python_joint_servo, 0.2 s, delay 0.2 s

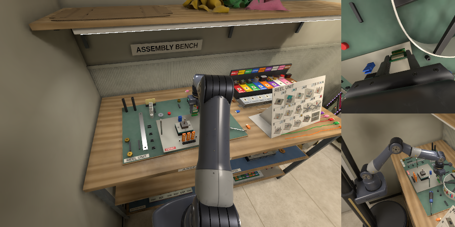R joints 18 57 53 0 70 -18, 626 -186 67, 0 0 -100, 0 -100 0, 45. Torso joints 519. Base. Camera 21 133 688, 69 -18 -70, -25 -97 0
arm.servo_j([0.318, 1.002, 0.921, -0.001, 1.221, -0.321])
arm.gripper.move(0.045)
torso.move(0.519)
base.move(0.000, 0.000, 0.000)

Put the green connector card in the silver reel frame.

arm.servo_j([0.320, 1.017, 0.930, -0.001, 1.200, -0.315])
arm.gripper.move(0.033)
